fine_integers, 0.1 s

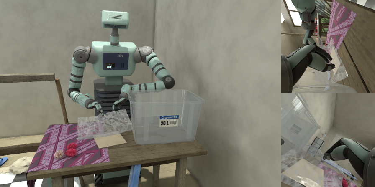R 484 -130 721, 64 41 -65, 69 6 72, 0, tips 11 36 105, 14 45 106, 5 38 53. L 400 -21 681, 64 7 -76, -30 94 -17, 13, tips 13 -27 105, 18 -52 106, 4 -52 105. Camera 1529 -192 1109, -93 26 -24, 26 97 2
48377,-12992,72113,16146,20644,11478,0,1126,3597,10533,1381,4486,10597,540,3772,5291,39963,-2120,68092,-4468,24016,-709,1267,1324,-2661,10499,1803,-5192,10563,357,-5183,10517

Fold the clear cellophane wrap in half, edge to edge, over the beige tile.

47885,-13284,74875,16858,21115,11103,36,1424,5080,9982,1677,2943,9982,541,3774,5282,39881,-2006,68159,-4474,24012,-687,1315,1393,-2583,10433,1809,-5259,10567,354,-5202,10525
